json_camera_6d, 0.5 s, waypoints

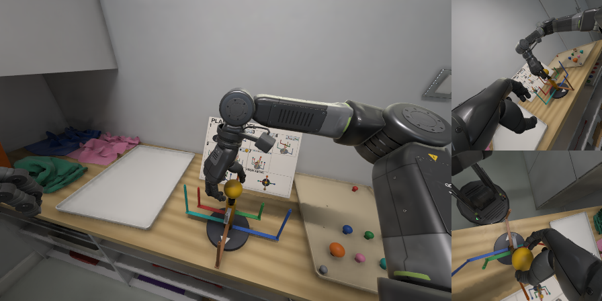R 16 102 418, 35 64 68, -80 58 -14, 55, tips 15 12 125, 24 82 126, 6 82 126, -10 41 66, -21 39 60. L -280 90 188, 24 62 74, -68 66 -33, 42, tips 15 -18 124, 24 -75 125, 6 -75 125, -10 -40 66, -22 -39 59. Base. Head -23 23. Camera 1274, 7 -84 -53
{"right": {"position": [0.016, 0.102, 0.418], "rotation": [0.484, 0.500, -0.718, -0.802, 0.581, -0.135], "gripper": 0.055, "thumb": [0.015, 0.012, 0.125], "index": [0.024, 0.082, 0.126], "middle": [0.006, 0.082, 0.126], "ring": [-0.010, 0.041, 0.066], "little": [-0.021, 0.039, 0.060]}, "left": {"position": [-0.280, 0.090, 0.188], "rotation": [0.694, 0.426, -0.580, -0.679, 0.655, -0.331], "gripper": 0.042, "thumb": [0.015, -0.018, 0.124], "index": [0.024, -0.075, 0.125], "middle": [0.006, -0.075, 0.125], "ring": [-0.010, -0.040, 0.066], "little": [-0.022, -0.039, 0.059]}, "base": [0.000, 0.000, 0.000], "head": [-0.398, 0.399]}

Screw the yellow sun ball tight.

{"right": {"position": [0.020, 0.103, 0.417], "rotation": [0.991, -0.001, 0.132, 0.065, 0.874, -0.482], "gripper": 0.055, "thumb": [0.015, 0.011, 0.125], "index": [0.024, 0.083, 0.126], "middle": [0.006, 0.082, 0.126], "ring": [-0.010, 0.041, 0.066], "little": [-0.021, 0.039, 0.059]}, "left": {"position": [-0.280, 0.090, 0.188], "rotation": [0.694, 0.427, -0.580, -0.680, 0.655, -0.331], "gripper": 0.042, "thumb": [0.015, -0.018, 0.124], "index": [0.023, -0.076, 0.126], "middle": [0.006, -0.076, 0.125], "ring": [-0.010, -0.040, 0.065], "little": [-0.021, -0.039, 0.059]}, "base": [0.000, 0.000, 0.000], "head": [-0.398, 0.399]}
